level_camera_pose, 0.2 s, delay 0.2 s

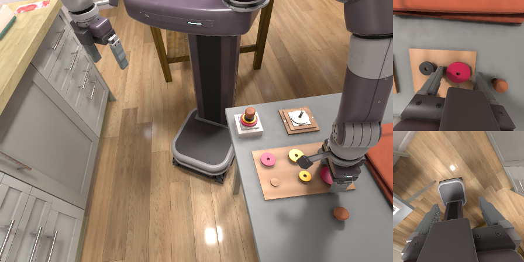R -299 373 530, 0 100 0, -91 0 41, 94. L 321 580 226, 21 98 -1, -4 0 -100, 73. Base. Camera 605, -8 82 56, 100 10 0
R425593383500600500409500541094 L580645307521598499496500400073 B500500500

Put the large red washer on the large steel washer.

R425593382500600500409500541094 L580645307521598499496500400033
